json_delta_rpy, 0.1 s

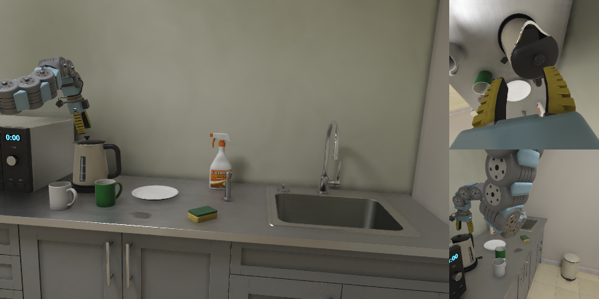R 523 336 1219, 24 14 -96, 17 97 18, 65. Base. Camera 711 -1386 1462, 25 95 -19, 97 -25 4

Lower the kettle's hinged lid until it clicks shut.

{"arm": {"position": {"x": -2.9, "y": -10.3, "z": 1.2}, "rotation": {"roll": 2.5, "pitch": -0.4, "yaw": 0.0}, "grip": 0.70}}
